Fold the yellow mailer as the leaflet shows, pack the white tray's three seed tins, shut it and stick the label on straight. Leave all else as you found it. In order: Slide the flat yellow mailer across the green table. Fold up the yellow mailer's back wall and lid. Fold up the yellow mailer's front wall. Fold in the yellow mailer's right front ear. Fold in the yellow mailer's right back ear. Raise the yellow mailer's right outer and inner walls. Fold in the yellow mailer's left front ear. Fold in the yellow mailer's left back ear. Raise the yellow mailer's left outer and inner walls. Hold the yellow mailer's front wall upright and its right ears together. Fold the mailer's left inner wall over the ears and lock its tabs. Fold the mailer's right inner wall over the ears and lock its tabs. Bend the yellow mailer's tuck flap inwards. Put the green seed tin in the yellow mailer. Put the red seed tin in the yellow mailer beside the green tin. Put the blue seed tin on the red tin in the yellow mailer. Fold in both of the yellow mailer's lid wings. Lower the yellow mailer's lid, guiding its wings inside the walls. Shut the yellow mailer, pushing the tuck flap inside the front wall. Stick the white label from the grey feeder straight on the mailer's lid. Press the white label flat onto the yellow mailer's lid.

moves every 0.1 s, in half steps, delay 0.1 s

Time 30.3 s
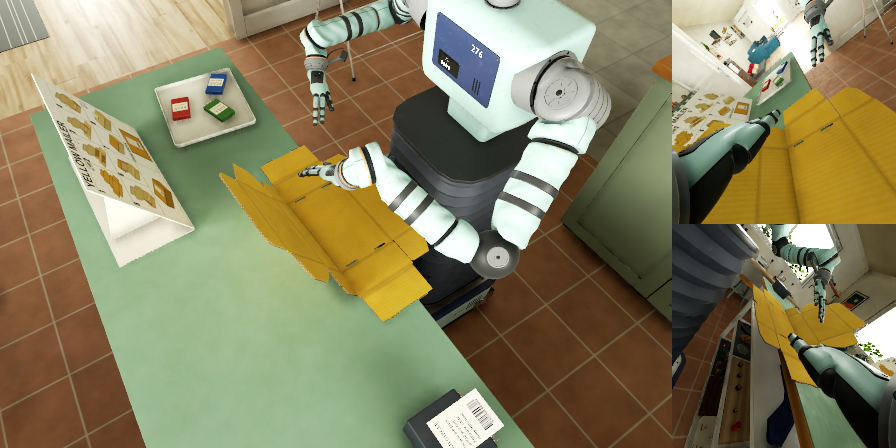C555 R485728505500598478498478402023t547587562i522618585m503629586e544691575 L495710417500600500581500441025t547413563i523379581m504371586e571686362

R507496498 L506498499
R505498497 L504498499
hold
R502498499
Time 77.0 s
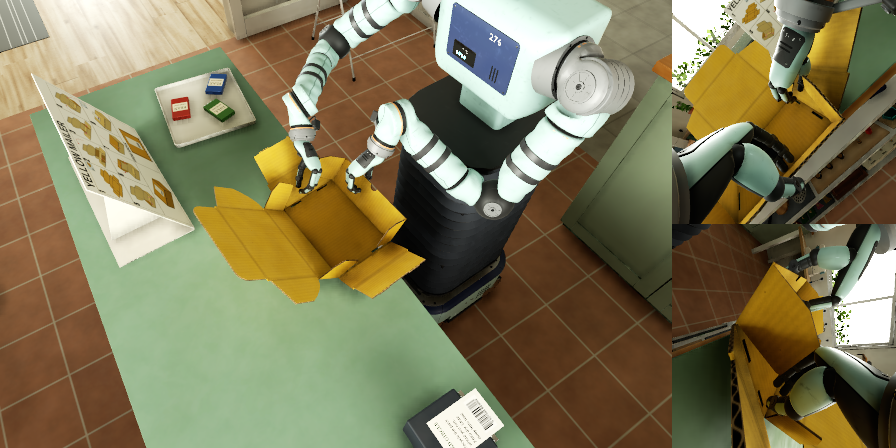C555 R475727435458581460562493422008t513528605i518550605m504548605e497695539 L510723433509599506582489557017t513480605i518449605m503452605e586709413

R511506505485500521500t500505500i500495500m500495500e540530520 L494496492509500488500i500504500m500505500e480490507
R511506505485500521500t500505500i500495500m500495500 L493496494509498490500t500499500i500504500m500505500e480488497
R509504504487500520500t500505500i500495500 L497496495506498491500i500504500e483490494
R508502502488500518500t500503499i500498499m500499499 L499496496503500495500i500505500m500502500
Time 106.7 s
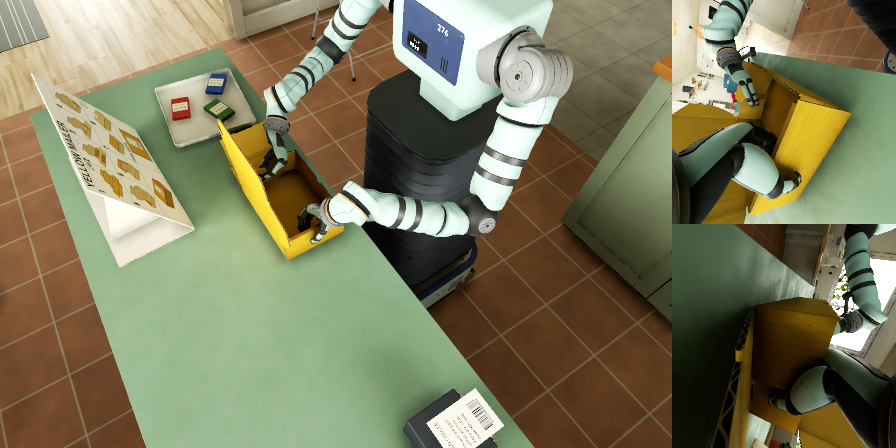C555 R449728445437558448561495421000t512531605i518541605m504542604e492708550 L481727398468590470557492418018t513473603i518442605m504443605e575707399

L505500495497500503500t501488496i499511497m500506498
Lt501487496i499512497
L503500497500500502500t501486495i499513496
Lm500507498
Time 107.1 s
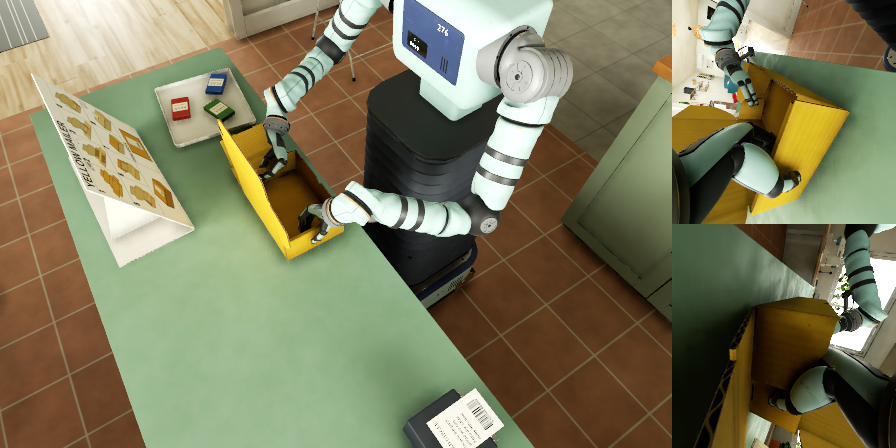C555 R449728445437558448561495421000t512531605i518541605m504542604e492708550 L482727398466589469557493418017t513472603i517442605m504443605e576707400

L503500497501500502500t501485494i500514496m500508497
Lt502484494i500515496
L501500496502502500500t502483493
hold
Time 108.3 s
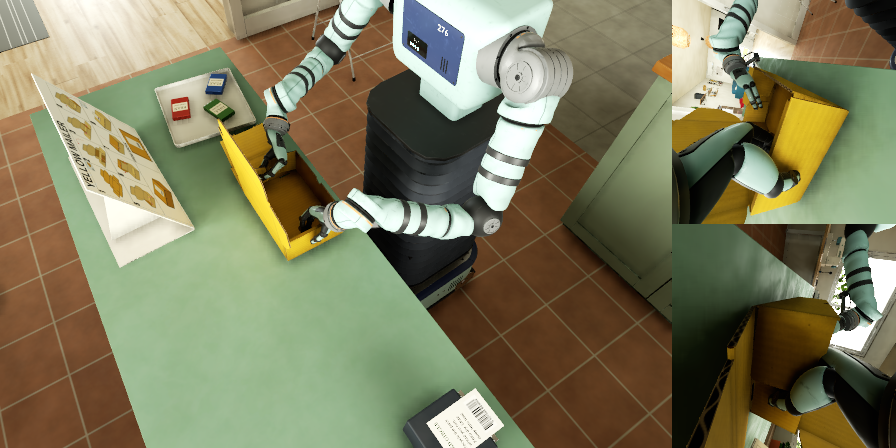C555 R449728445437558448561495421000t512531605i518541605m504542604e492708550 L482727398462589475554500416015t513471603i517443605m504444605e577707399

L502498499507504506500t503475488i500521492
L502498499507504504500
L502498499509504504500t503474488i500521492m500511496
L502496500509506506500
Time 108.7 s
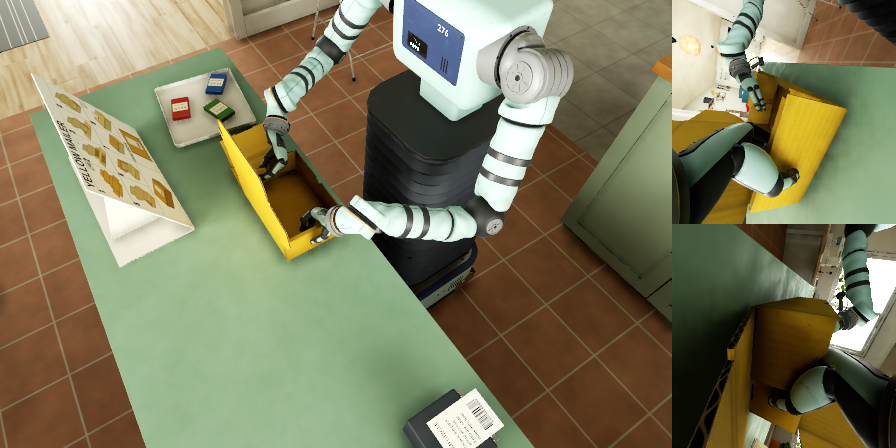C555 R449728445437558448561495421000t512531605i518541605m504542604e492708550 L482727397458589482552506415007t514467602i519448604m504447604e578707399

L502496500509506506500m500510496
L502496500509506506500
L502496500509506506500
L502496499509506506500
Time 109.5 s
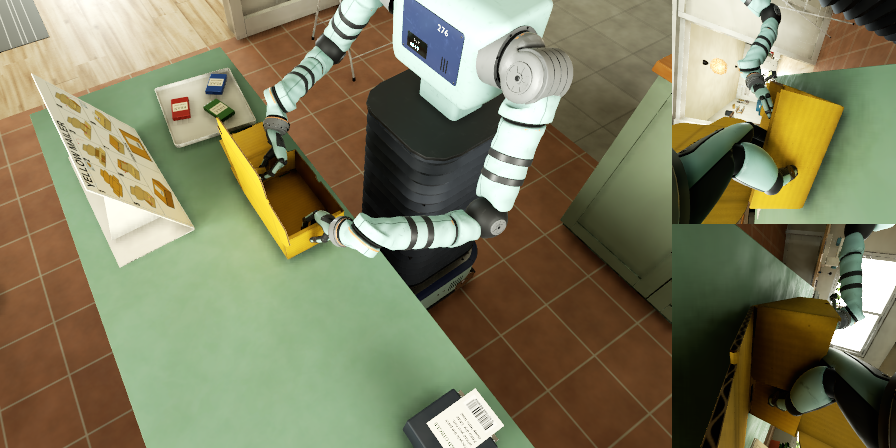C555 R449728445437558448561495421000t512531605i518541605m504542604e492708550 L482726397450586496544521413003t514465602i519449604m503449605e579707398

hold
L500498500
hold
Lt503481491i498516493m501510495
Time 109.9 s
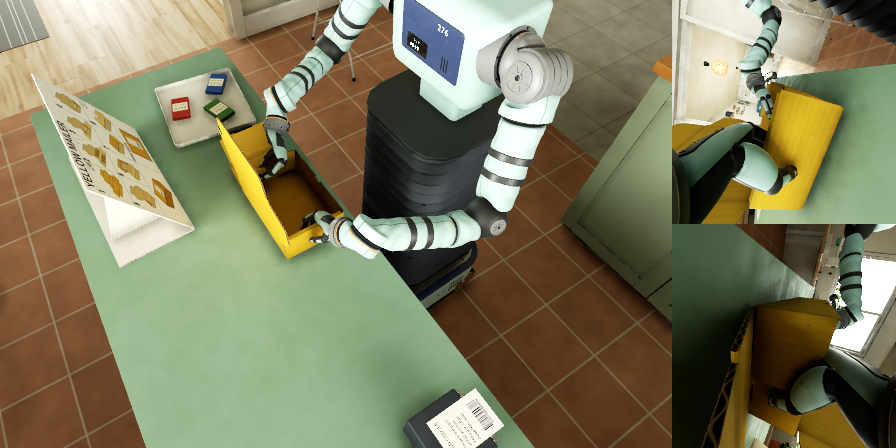C555 R449728445437558448561495421000t512531605i518541605m504542604e492708550 L482726397450587496543521412003t513465602i519449605m503449605e579707398

L502504500t502486494i498513495m501508496
L502512500t501490496i499510496m501507496
L501514502498498500500t501492497i500508497m500506497
L502520500t502494498i500507497m500505497
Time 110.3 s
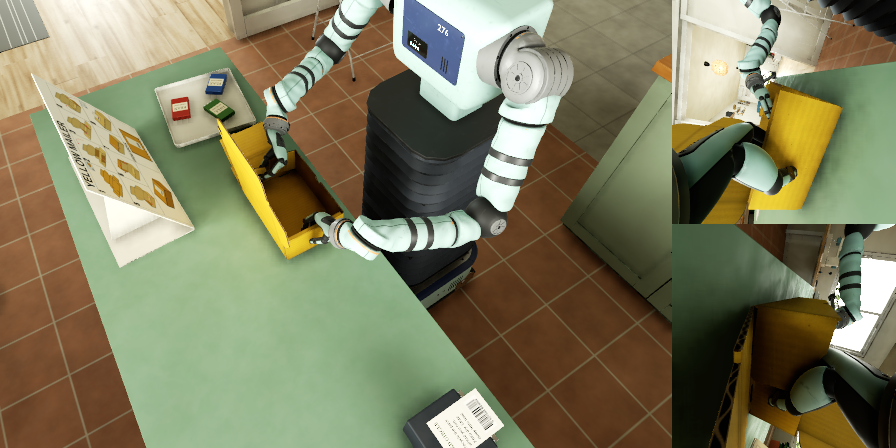C555 R449728445437558448561495421000t512531605i518541605m504542604e492708550 L482728397450586495544521413004t512465602i517449605m503448605e579707399

L500524500497500497500t502496499i500507498m500505498
L500524500t503496499i500506498
L502522499499498498500t503496499i500505499m501504499
L502520499i500504499m501503499e499506514
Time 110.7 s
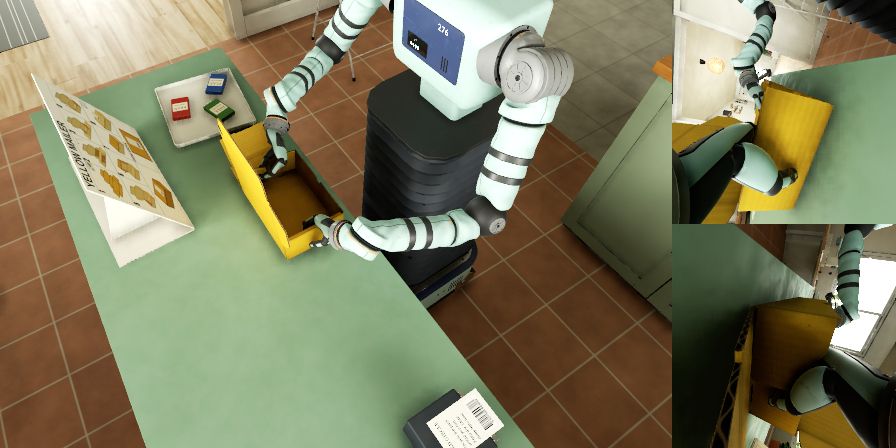C555 R449728445437558448561495421000t512531605i518541605m504542604e492708550 L482731397451587494545519413005t512467603i518450604m503449604e579708400

L502522499
L502522499498500500500t502494499m500502500
L502516499494498499500
L502510500489496495500
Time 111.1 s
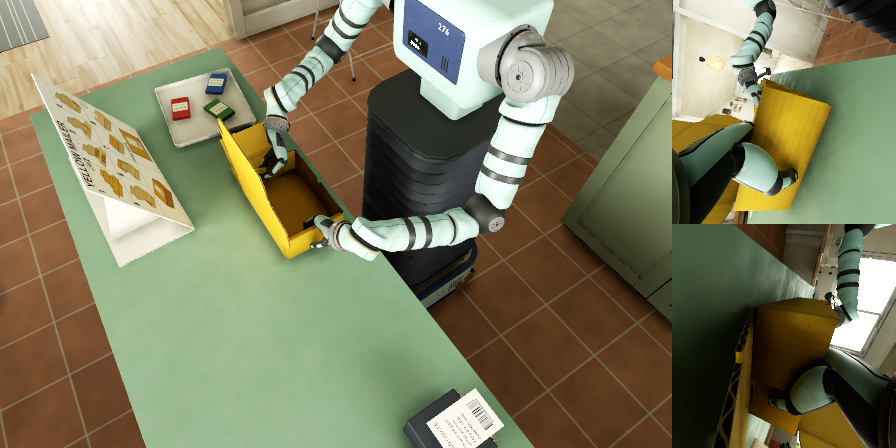C555 R449728445437558448561495421000t512531605i518541605m504542604e491708550 L482732397452588493546518413006t512467603i518450604m504449605e579708401

L500504500487496495500t502495498m500502499
L500498502489494495500
L500498502
L500498502496498501500t501494498i500506498m500504499
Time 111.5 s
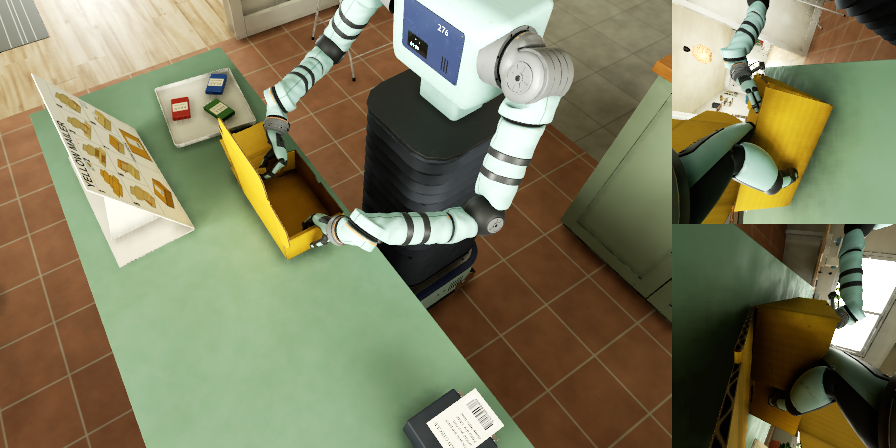C555 R449728445438558448561495421000t512531605i518541605m504542604e492708550 L482731397457589486550511414006t512467603i518449605m504449605e579708401

L502498500
hold
Rt500512496i499494498 L502500500498500500500
Rt500505498i500498499m500499499
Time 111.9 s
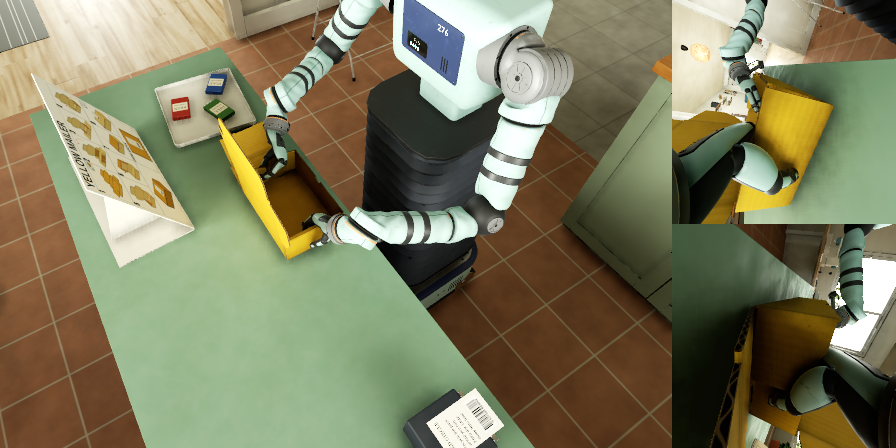C555 R449728445437558448561495421000t513531605i518541605m504542604e492708550 L482731397456589485550510414006t512468603i518450604m504449605e579708401

Rt500499500i500501500m500501500
Rt500499500
Rt500499500i500502501m500502500
Rt500499500i500504501m500503500
Rt500496499i500508500m500506500
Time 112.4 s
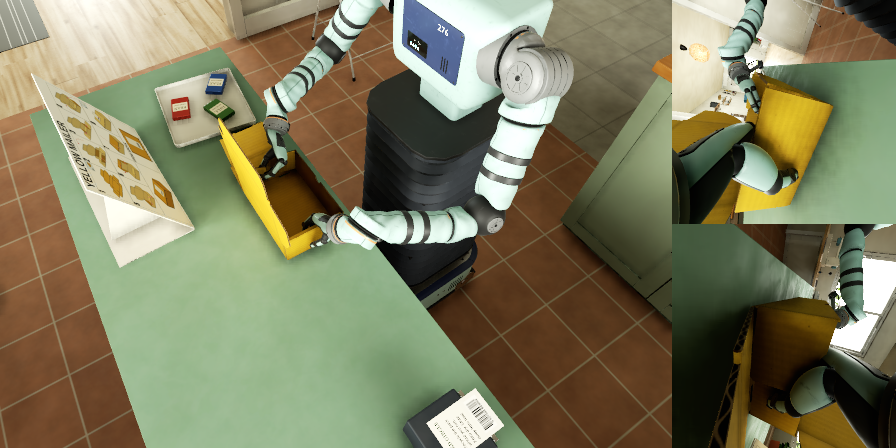C555 R449728445437558448561495421002t513528605i518542605m504543604e492708550 L482731397456589485550510414006t512468603i518450604m504449605e579708401

Rt500490499i500517500m500511501
Rt500491499i500514499m500511501
Rt500495500i500510500
Rt500499500i500503500
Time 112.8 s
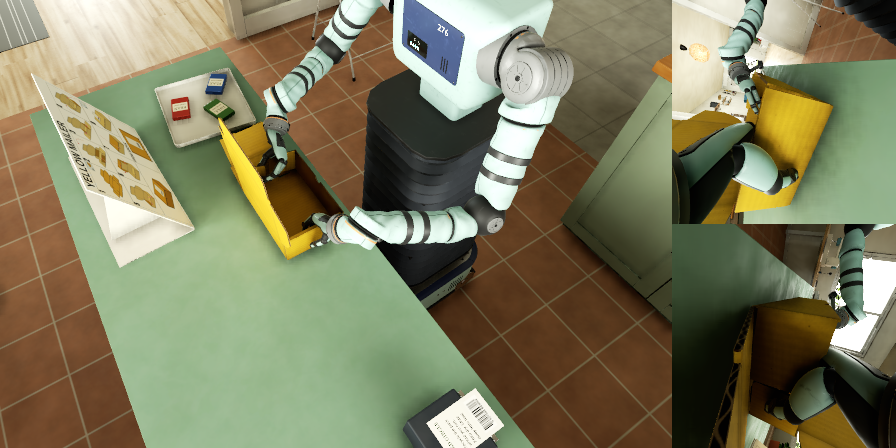C555 R449728445437558448561495421023t513520604i518556605m503554605e492708550 L482731397456589485550510414006t512468603i518450604m504449605e579708401

Rt500503500
R500496500500500500500
R500474502506502491500
R497448503513502480500t500503500i500497500m500498500
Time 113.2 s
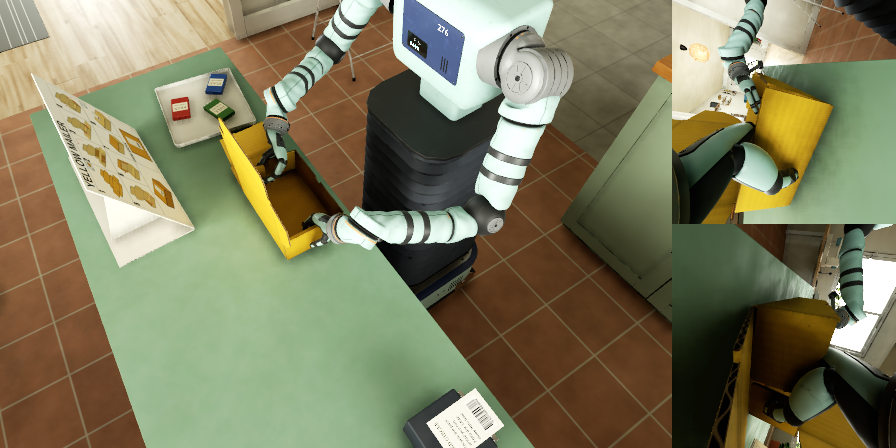C555 R449727445438560449561495421023t513521604i518557605m503556605e490707550 L482731397456589485550510414006t512468603i518450604m504449605e579708401

R496438507515502471500t500505500i500495500m500495500
R497438512517502465500i500495500
R500438518516502459500t500504500i500495500m500495500e435456497
R500440525517502455500t500501500i500498500m500499500e436450499
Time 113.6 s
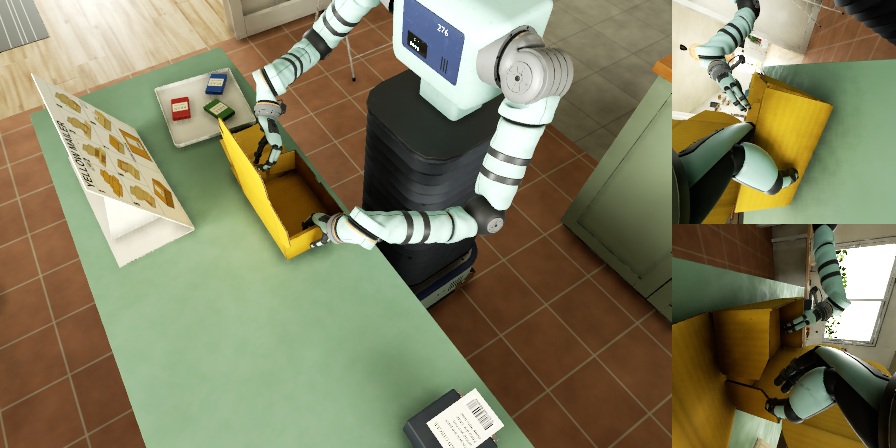C555 R449715448453578458558491419014t513526604i518553605m504552605e477699549 L482731397456589485550510414006t512468603i518450604m504449605e579708401

R501442531518502451500t501511497i500492498m500497499
R500444535517502446500t500501500i500499500m500499500
R495450540513502447500t501510497i500493498m500496499
R489454547505502452500t500497502i500501501m500500501
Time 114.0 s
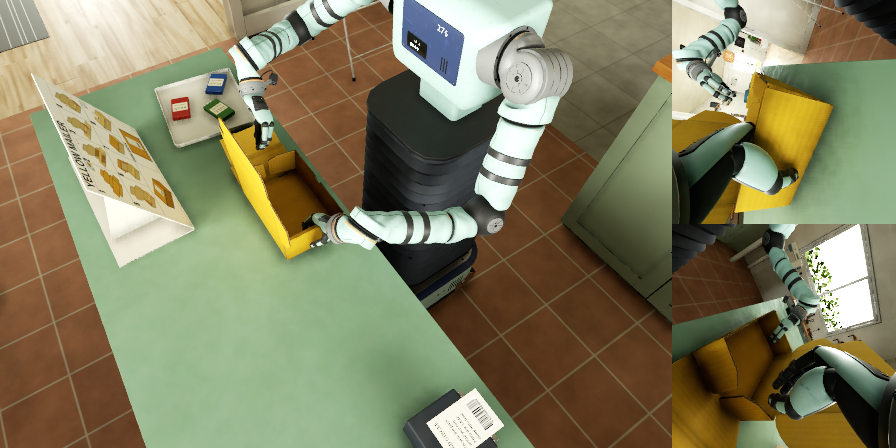C555 R449704455485594469551481416005t513531603i518548605m504550605e465686552 L482731397456589485550510414006t512468603i518450604m504449605e579708401

R479460555498502456500t500501501i500497500m500496500
R469468560492504463500i500498501m500496501
R461482567484506472500t500503500i500496500m500495500
R455494569478508478500t500504500i500496500m500495500e527512533
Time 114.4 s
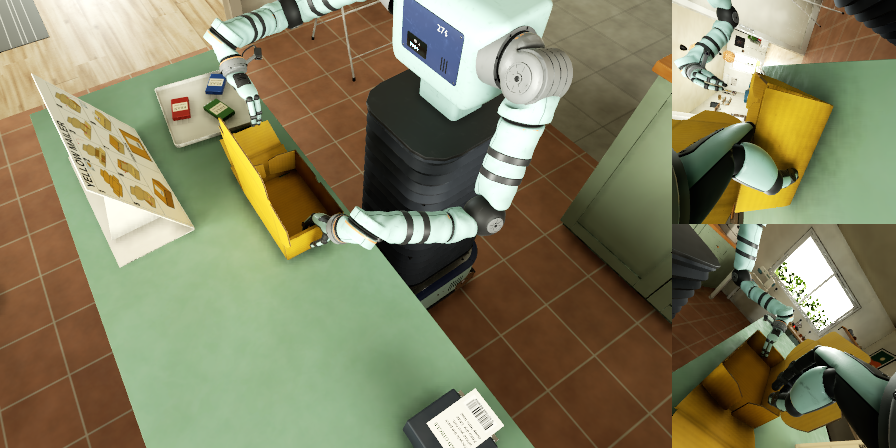C555 R444696467513593467541464416001t513532604i518545605m503546605e466682561 L482731397456589485550510414006t512468603i518450604m504449605e579708401

R450508570475508484500t500504500e531522524
R449522568474508488500m500499500
R453544561474508488500t501511496i499491497m500496498
R459560550476508490500t502522490i498484493m501492496
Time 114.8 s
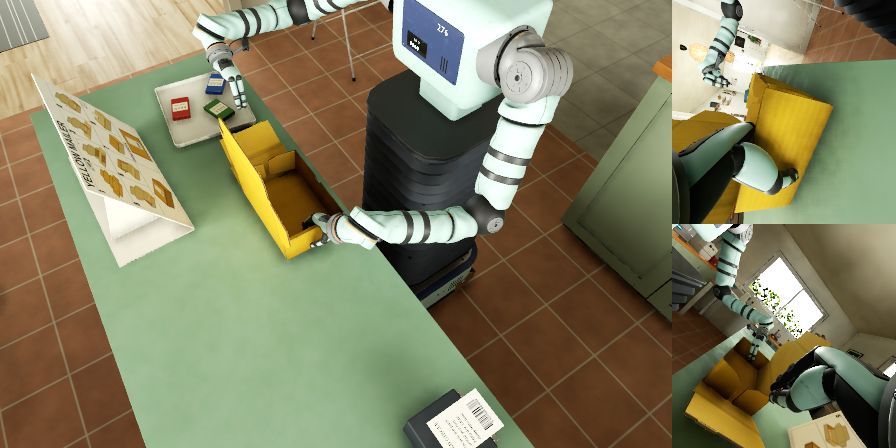C555 R434699482522583448530444423000t513534605i518543606m503542605e472687564 L482731397456589485550509414006t512468603i518450604m504449605e579708401

R476544529485506494500t502518492i498487494m500494497
R495516511496502499500t501508497i499493497m500498499
R502500500t500499500i498500500m499501501
Ri497503501
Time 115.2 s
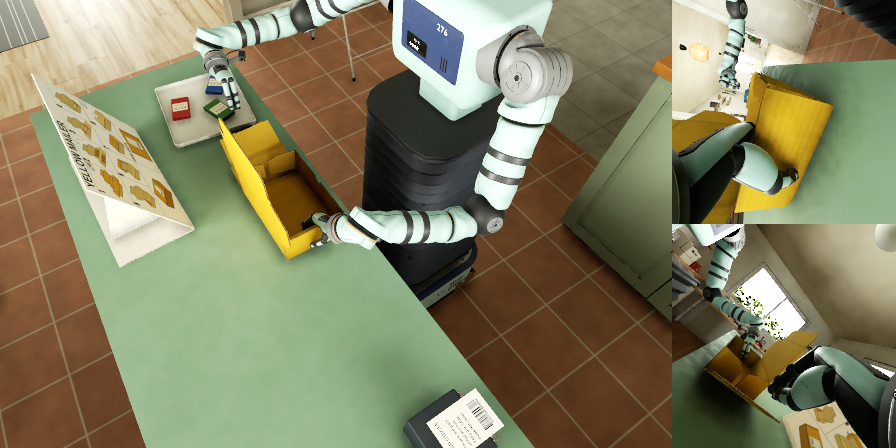C555 R429707487523577440526436428000t512539603i520539604m503541605e474690563 L482731397457589485550509414006t512468603i518450604m504449605e579708401

Rt501501500i499499500
R502508500498500500500t501501499i500498499
R501538504492498498500t501498500i500502501m500503500
R501564504489496495500t501492501i500508501m500508501
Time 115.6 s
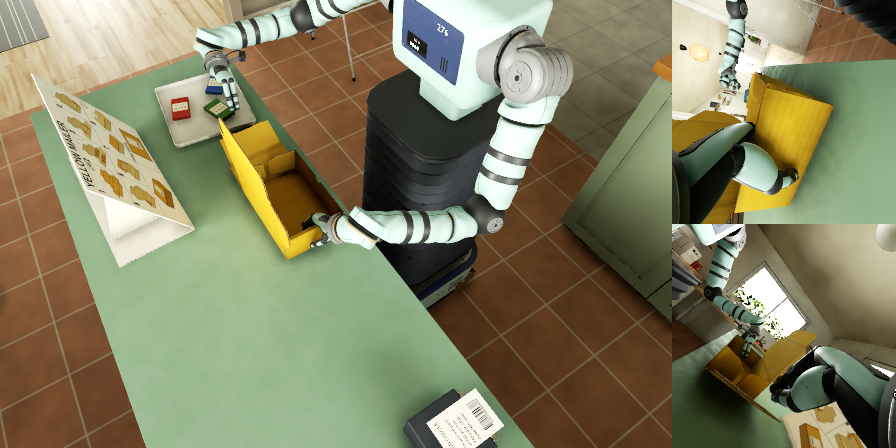C555 R429709487524576439526435429000t511537603i519542605m503541605e475691561 L482731397456589485550509414006t512468603i518450604m504449605e579708401

R502568500489496495500t500490501i501510501m500510500
R505562495490496498500i500510501e506528450
R512548484492494498500t500495500i500505500e507530446
R519534474495492497500i499502499m500502500e504520450
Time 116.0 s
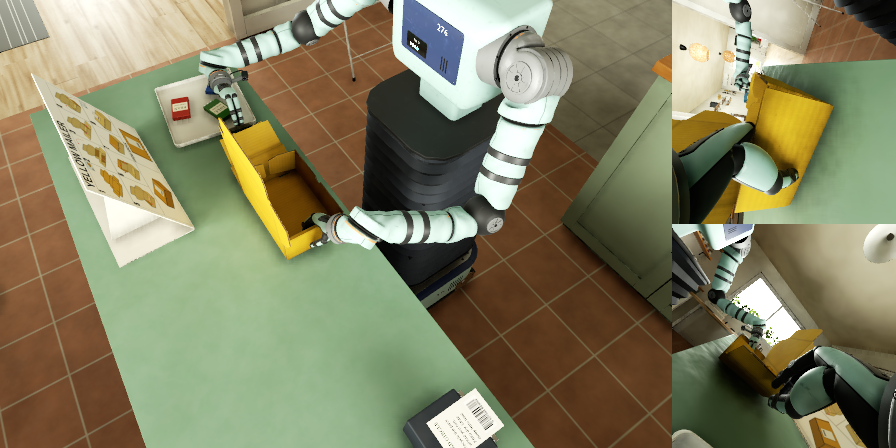C555 R430724487528569433526428436011t511528604i519552607m503551605e476697551 L482731397457589485550509414006t512468603i518450604m504449605e579708401

R523516464497492497500t501494500i499505499m500506500
R526504461498490500500t501498500i499502499m500503500 Lt500493498i499504499
R526494461498490500500t501493500i500507500m500507500
R523488464496490499500t501489500i500511500m500512500
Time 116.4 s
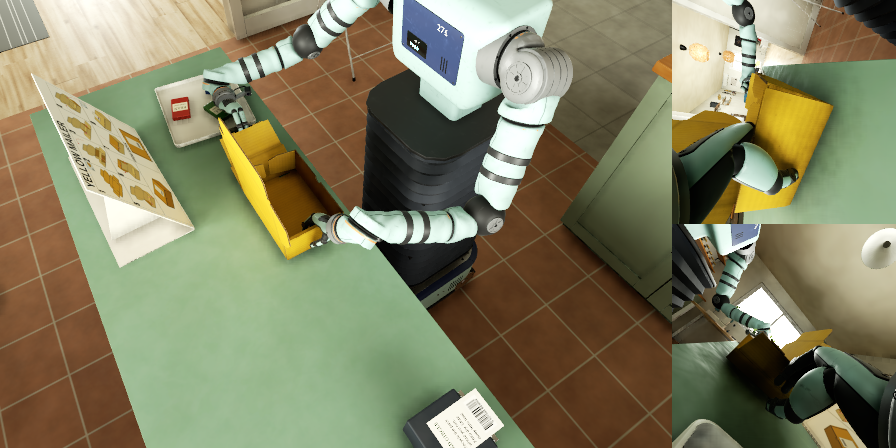C555 R435727479534566433529425440019t512524604i518555605m503555605e476699544 L482731397457589485550509414006t512468603i518450605m504449605e579708401

R520486470496492499500t500484500i500516500m500517500
R514486477497494497500t500487500i500513500
R510486484497494497500
R509486488
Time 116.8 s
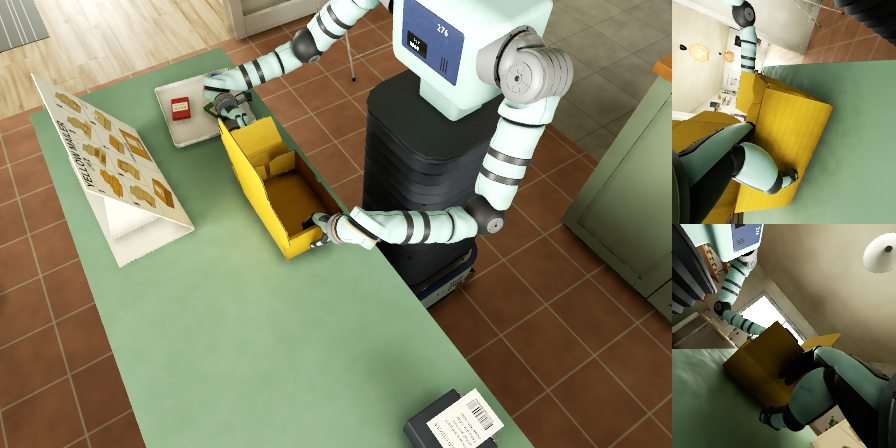C555 R438725473539564434531423444049t513509604i518570606m503571605e475700541 L482731397457589485550509414006t512468603i517450605m504449605e579708401

R509484488498496500500
R509484488498496500500t500497500i500502500m500502500
R509486488498498500500t500492500i500507500m500508500
R510486486496498499500t500493500m501510500
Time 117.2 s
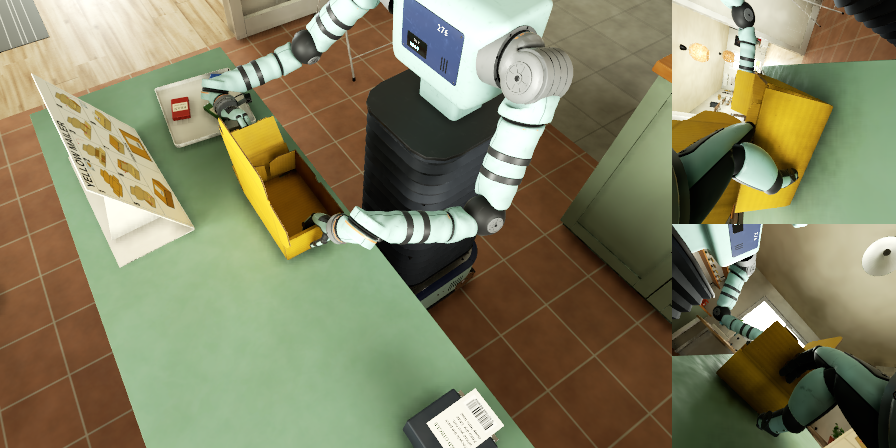C555 R440722470542563434532422446054t513506604i518573606m503572605e476700540 L482731397457589485550509414006t512468603i517450605m504449605e579708401

R510484484497498497500m501509500
R512482484m501506499
R514484483498500500500
R515484479496500499500
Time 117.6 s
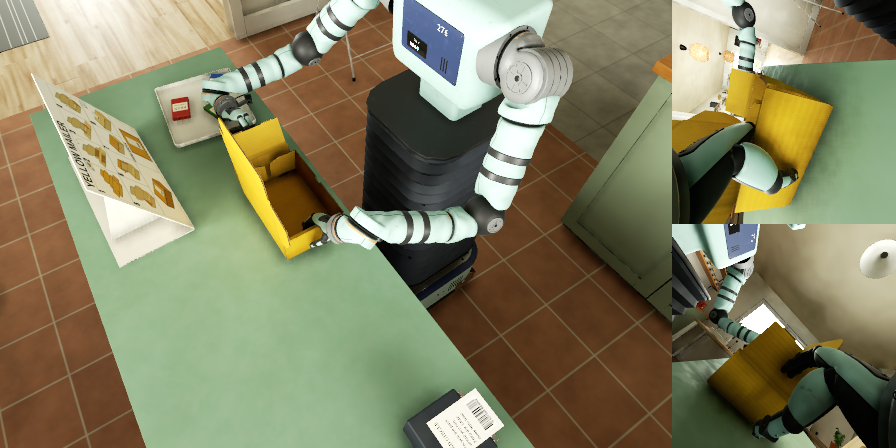C555 R442719467543561433531421448068t513500604i518579606m504582605e477701539 L482731397457589485550509414006t512468603i517450605m504449605e579708401

R516484477497500497500m500501500
R516482475497500497500m499500500
R519482472496500499500m499499500
R522484470496500499500m499499500
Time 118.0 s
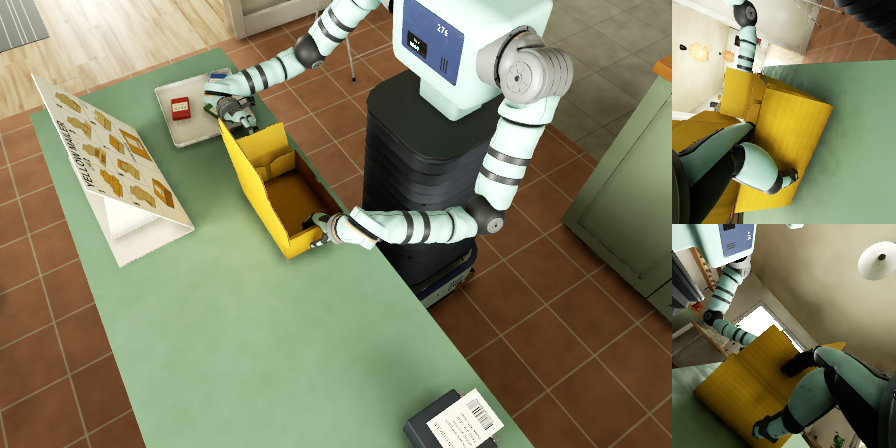C555 R445716461544558432530419450068t513500604i518579606m504582605e478702537 L482731397457589485550509414006t512468603i517450605m504449605e579708401

R522486468m500499500
R522488466499500498500
R522494466m500499500
R522498468501500502500
